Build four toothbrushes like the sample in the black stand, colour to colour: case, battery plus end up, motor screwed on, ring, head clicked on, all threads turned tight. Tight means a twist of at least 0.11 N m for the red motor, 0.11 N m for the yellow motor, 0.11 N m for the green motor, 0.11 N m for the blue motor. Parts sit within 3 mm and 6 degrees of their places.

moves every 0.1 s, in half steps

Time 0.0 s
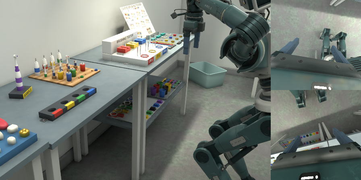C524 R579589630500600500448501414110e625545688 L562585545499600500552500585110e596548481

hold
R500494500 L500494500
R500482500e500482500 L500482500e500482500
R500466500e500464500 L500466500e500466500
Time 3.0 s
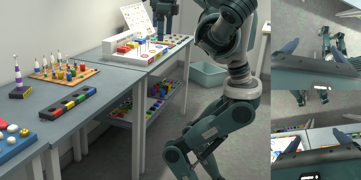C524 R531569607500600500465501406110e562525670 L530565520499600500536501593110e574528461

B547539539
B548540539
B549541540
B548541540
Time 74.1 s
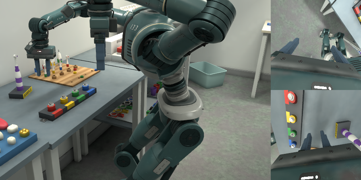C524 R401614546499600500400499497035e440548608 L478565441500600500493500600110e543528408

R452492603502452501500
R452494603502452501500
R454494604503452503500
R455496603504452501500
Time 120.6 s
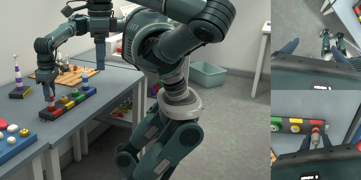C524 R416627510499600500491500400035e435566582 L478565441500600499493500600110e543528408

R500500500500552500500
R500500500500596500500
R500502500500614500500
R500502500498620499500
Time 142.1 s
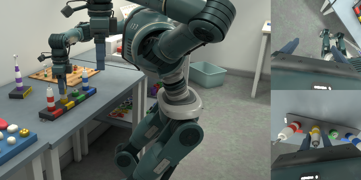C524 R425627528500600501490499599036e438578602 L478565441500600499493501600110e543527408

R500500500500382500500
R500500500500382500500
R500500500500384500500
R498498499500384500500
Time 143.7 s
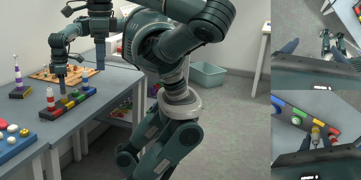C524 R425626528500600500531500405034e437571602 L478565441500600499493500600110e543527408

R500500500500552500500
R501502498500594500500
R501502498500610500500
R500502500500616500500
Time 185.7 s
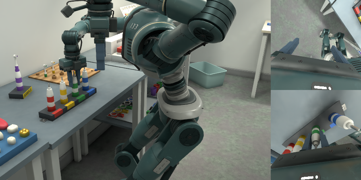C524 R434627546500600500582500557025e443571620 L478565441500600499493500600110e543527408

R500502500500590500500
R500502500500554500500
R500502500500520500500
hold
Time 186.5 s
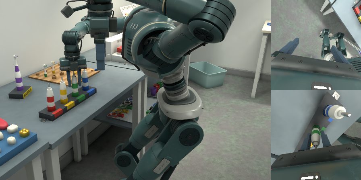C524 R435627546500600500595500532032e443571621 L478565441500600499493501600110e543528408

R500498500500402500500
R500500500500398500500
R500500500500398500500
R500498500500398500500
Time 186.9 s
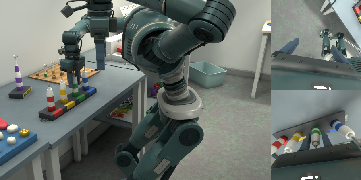C524 R434627546500600500542499591035e443570620 L478565441500600499493500600110e543528408

R500498500500398500500
R500500500500398500500
R500500500500398500500
R500500500500408500500e500490503
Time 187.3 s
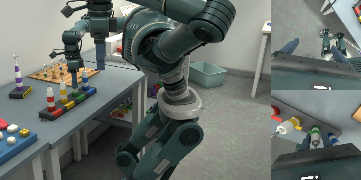C524 R435627546500600501468499595035e443570620 L478565441500600499493501600110e543528408

R500500500500428500484
R498500499499486502500
R500500500500546500500
R500500500500582500500
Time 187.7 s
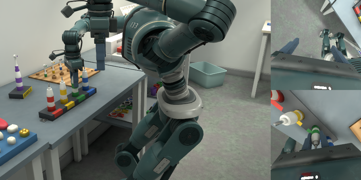C524 R435627546500600500449500586026e443569620 L478565441500600499493501600110e543527407

R500500500500596500500
R500500500500602500500e500502503
R500500500500604500500
R500500500500604500500
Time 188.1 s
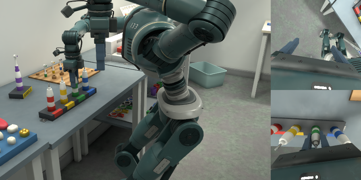C524 R435627546500600501526499597026e443570620 L478565441500600500493500600110e543527408

R499502502500606500500
R499502502500606500500
R499502502500604500500e500502497
R500502500500596500504
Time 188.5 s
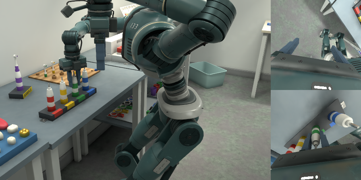C524 R434627546500600500580500560027e443571621 L478565441500600499493500600110e543528408

R500500500500582500500
R500500500500550500500
hold
hold
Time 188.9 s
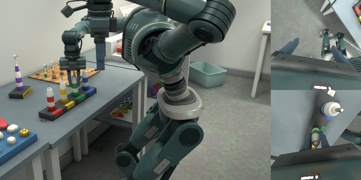C524 R434627546500600500598500518025e443572621 L478565441500600499493500600110e543528408

R500500500500502500504
hold
hold
R500500500500502500511
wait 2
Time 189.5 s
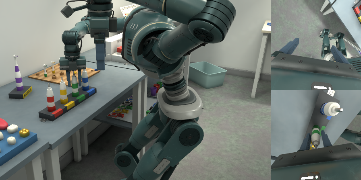C524 R434627546500600500599500517036e443572621 L478565441500600499493501600110e543528408

hold
R500488500
R500466500
R500440500
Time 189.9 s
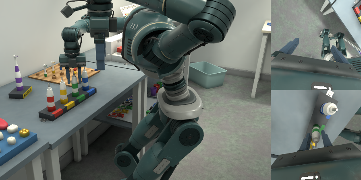C524 R434622546500600500599500517036e443570621 L478565441500600499493501600110e543528408

R500418500
R498420509
R495442525
R490468551500498500500
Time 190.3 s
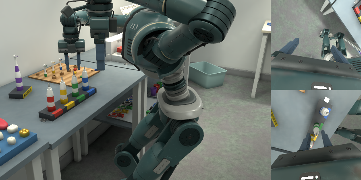C524 R434608550500600500599500517036e444563622 L478565441500600500493500600110e543528408

R483486581
R479494602500498500500
R480498607e564496583
R478502606500498500497
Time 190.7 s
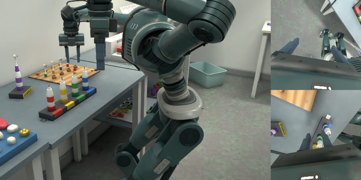C524 R430607571500600500598500518036e455563638 L478565441500600500493500600110e543528408

R477504605500496500500
R478508606
R478512606501498498500
R477516605
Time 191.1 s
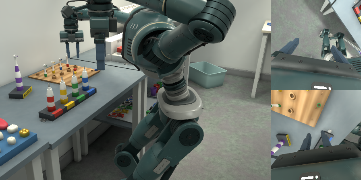C524 R425609594501600500598499520033e469564651 L478565441500600500493500600110e543528408

R477522605502496501500
R479528602
R480538597
R480550592500498500500
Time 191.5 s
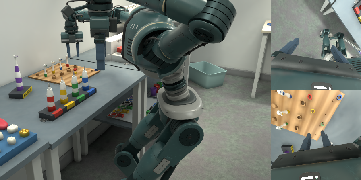C524 R421616615500600500598500522033e481566657 L478565441500600500493500600110e543528408

R482562583
R486576568502498501500
R491586546502496501500
R494578526
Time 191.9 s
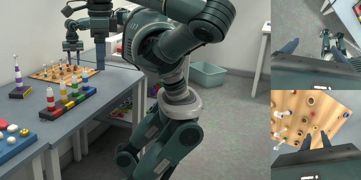C524 R418630628500600500597500524033e485569659 L478565441500600500493500600110e543528408

R498560512
R499536504e496498499
R500514500e494494498
Re500498500
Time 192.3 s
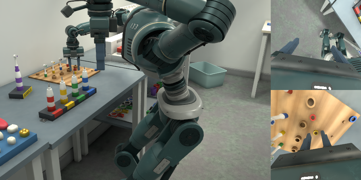C524 R418639629500600500597500524033e485569659 L478565441500600499493501600110e543527408

hold
hold
R500510500
R500520500
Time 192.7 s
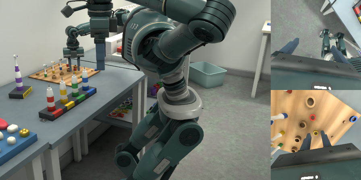C524 R418640629500600500597500524033e485570659 L478565441500600499493500600110e543527408

R500520500
R498514499
hold
hold
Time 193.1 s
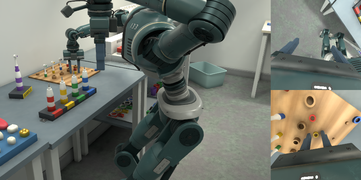C524 R418643629500600500597500524033e484570659 L478565441500600499493500600110e543528408

R500500500500500500480
hold
hold
hold
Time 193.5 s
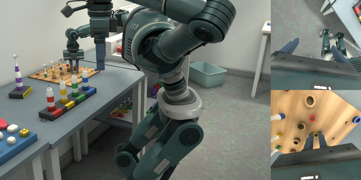C524 R418643629500600500597500524018e484570659 L478565441500600499493500600110e543528408

hold
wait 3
R501478498
R502450494
R501424483
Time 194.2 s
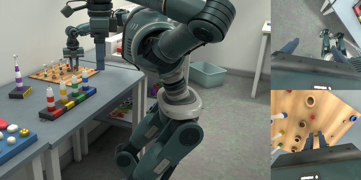C524 R418639629500600500597500524018e485569659 L478565441500600499493501600110e543527408

R501410470
R505410453
R506418435
R506430420
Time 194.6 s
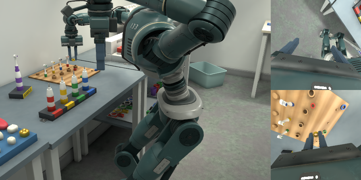C524 R419619619500600500597500524018e483567658 L478565441500600499493501600110e543527408

R506442410
R508454404e446486472
R508462398e442484466 Le500500497
R509472397e439486458
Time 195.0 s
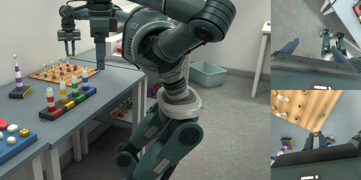C524 R420608599500600500597500524018e471564652 L478565441500600499493501600110e543527407

R508478395
R508482395
R509486394
R510490392
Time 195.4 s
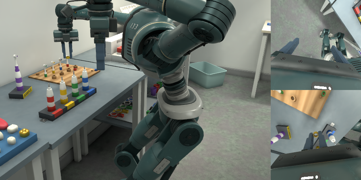C524 R422604576500600501597500524018e457562641 L478565441500600499493501600110e543528408

R509492391
R507496393
R509498394
R509500394
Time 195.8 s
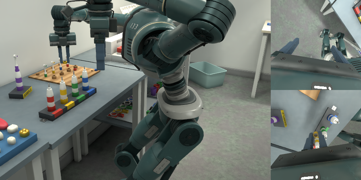C524 R423603553500600501597500524018e445561623 L478565441500600499493501600110e543528408

R509502394
R509506399e470490414
R507510413
R504518444
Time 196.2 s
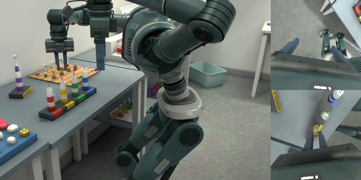C524 R425604532500600501597500524018e438559605 L478565441500600499493501600110e543528408

R502524476
R499518494
hold
hold
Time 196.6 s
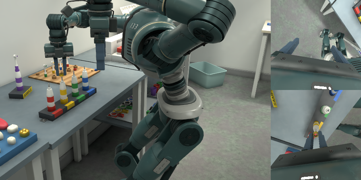C524 R425608528500600500597500524018e437561602 L478565441500600499493501600110e543528407

hold
R502510501
R503520500
R501524498
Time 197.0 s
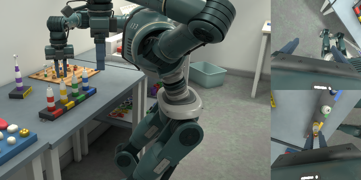C524 R426610528500600500597500524018e437562602 L478565441500600499493500600110e543528407

R500520500
R500518500
R500514500
R500508500
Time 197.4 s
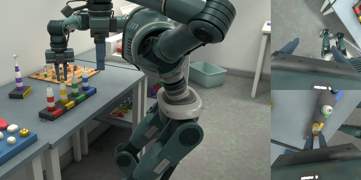C524 R426614528500600500597500524018e437564602 L478565441500600499493500600110e543528407

hold
hold
R500504500
R500508500500500500510
R500508500
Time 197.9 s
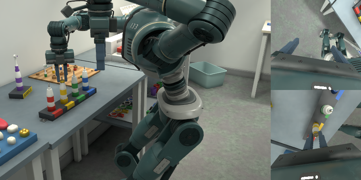C524 R426614528500600500597500524019e437565602 L478565441500600499493500600110e543528407

hold
hold
R500496500
R500478500
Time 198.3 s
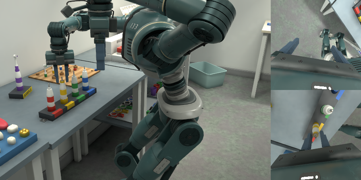C524 R426615528500600500597500524028e437565602 L478565441500600499493500600110e543528407

R499460504
R500460523500504500500
R502472548500508500500
R505482576500512500500
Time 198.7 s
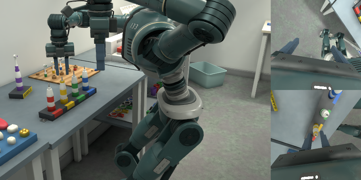C524 R426608532500600500597500523028e438561607 L478565441500600500493500600110e543528407

R506492597500518500500
R507498606501520498500
R506502607501522498505
R504504606500524500500
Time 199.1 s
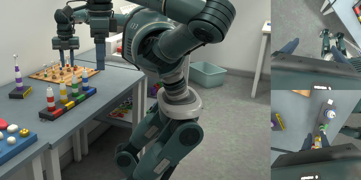C524 R427607555500600500600500507031e446562627 L478565441500600500493500600110e543528407

R504506606500526500500
R505510605501526498500
R505514605501526498500
R505518605500526500500
